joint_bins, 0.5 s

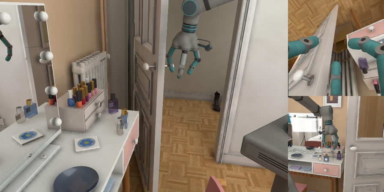R joints -34 -4 15 100 -7 61 -39, 499 201 240, 17 -1 -98, 24 97 3, 63, tips 0 -49 179, 33 19 179, -33 19 179. Camera -207 897 503, 76 -54 -37, -57 -82 2

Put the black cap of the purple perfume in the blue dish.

106 179 126 78 111 125 175 49 128 139 128 123 125 127 133 125 127
